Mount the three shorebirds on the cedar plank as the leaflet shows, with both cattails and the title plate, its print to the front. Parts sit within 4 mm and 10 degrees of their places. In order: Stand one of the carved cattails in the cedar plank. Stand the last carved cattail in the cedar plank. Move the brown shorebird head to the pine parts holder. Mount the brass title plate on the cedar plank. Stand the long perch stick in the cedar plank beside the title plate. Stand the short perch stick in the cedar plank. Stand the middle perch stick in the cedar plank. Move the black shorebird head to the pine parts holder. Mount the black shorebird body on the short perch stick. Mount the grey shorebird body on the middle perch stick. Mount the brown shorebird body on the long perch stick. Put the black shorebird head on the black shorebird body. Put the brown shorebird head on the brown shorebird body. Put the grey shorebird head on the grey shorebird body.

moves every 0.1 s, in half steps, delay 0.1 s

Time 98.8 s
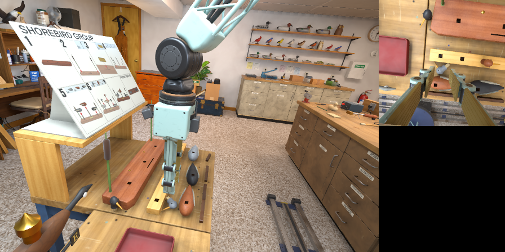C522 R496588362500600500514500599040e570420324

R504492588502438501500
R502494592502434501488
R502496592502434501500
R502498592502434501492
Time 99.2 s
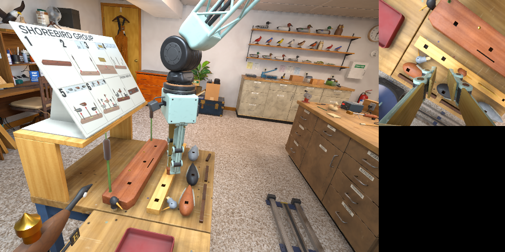C522 R496586384500600499460501592028e573426337

R502498592502434501500
R502498592503434502500
R502502592503434502500
R503504590504436501500
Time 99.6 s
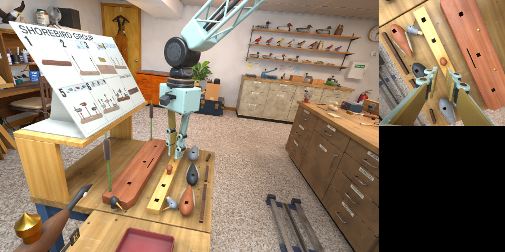C522 R496586404500600499420501560022e575434349

R502506580503442500500
R502508567502450501497
R500512552503460502500
R501512537503472502497
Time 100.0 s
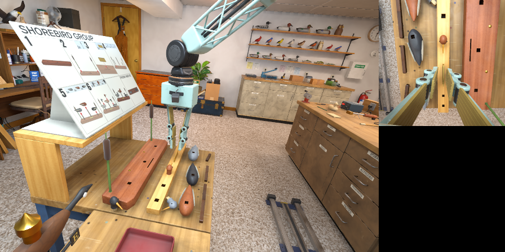C522 R497588419501600499403501525019e576443357

R500506517503486502500
R499504504
hold
R500500500
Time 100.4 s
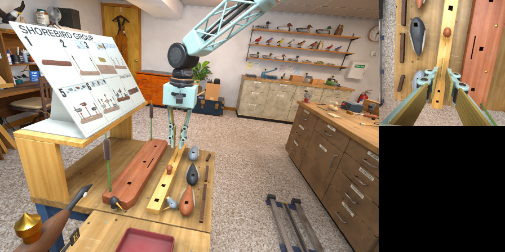C522 R497589421500600500402500519019e576444358

hold
hold
R500518500500498500500
R499536502
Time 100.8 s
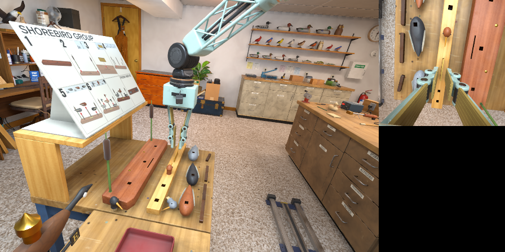C522 R497589422500600500402500519019e576444358

R499544502
R499536502
R500532500
R500530500
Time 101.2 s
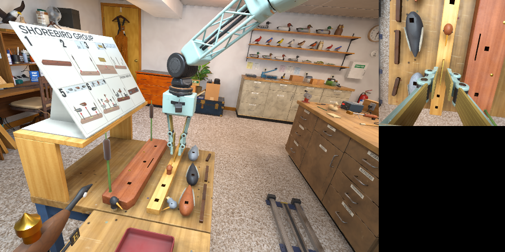C522 R497598422500600500402500518019e575449359

R500516500
hold
hold
R500500500500500500481
hold
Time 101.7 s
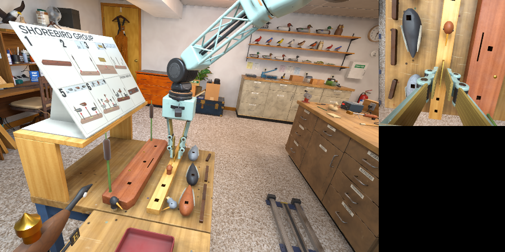C522 R497601422500600500402500518019e574452360

hold
hold
hold
hold
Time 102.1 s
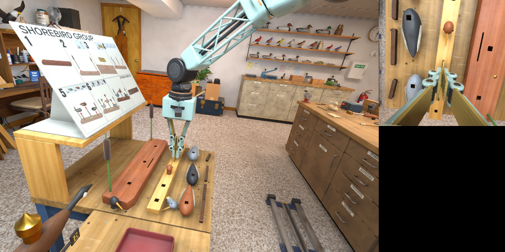C522 R497601422500600500402500518002e574452360

R498490499
R497470498
R490460493
R479464485
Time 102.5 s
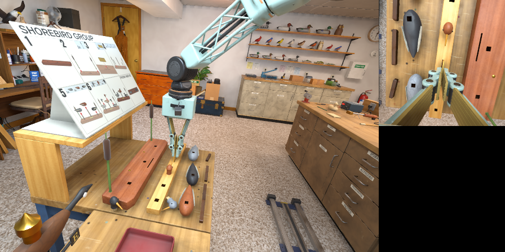C522 R496598422500600500402500518002e574450359

R458478473
R440482460
R429486452
R422492450
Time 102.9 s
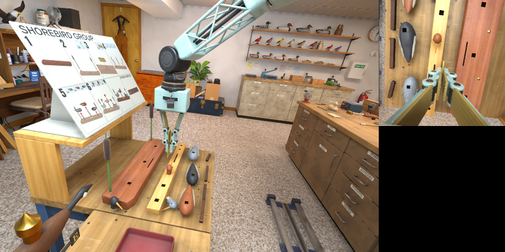C522 R488592416500600500402500518002e571450355

R432502457
R450516467500498503500
R471516482
R487508494
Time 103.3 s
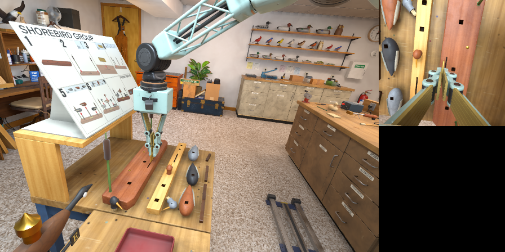C522 R473592406501600500401501517002e562459348

hold
hold
hold
hold
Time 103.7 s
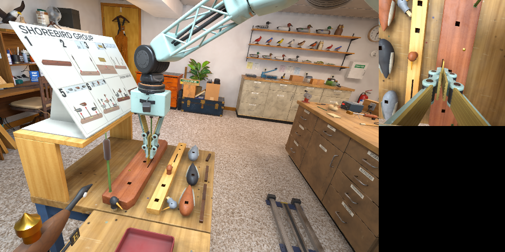C522 R472593406500600500401500517002e563458348

R500508500
R502518501
R502520501
R500514500
